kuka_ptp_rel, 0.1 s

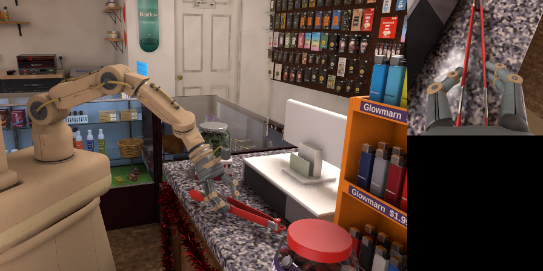R joints 80 60 68 -56 24 155, 94 -536 30, -16 -64 -75, -96 29 -5, 35, tips 0 -26 122, 10 23 123, -10 23 123. Torso joints 540. Camera -626 -807 423, 87 41 -28, 43 -90 1

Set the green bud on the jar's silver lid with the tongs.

PTP_REL {A1 -0.08, A2 -0.02, A3 0.14, A4 -0.31, A5 -0.03, A6 0.40}
GRIP(19.2)
